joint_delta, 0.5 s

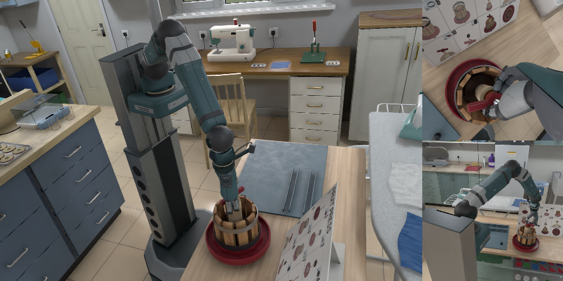R joints 27 54 85 41 36, 554 -218 999, -27 53 -80, 37 -71 -60, 22, tips 11 36 125, 23 70 100, 6 77 103. Torso joints 821. Base. Camera 1038 -835 1699, -57 64 -53, 79 59 -14

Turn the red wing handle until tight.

R498513487511478485t519535484i500500500m499496503 T499 B500500500
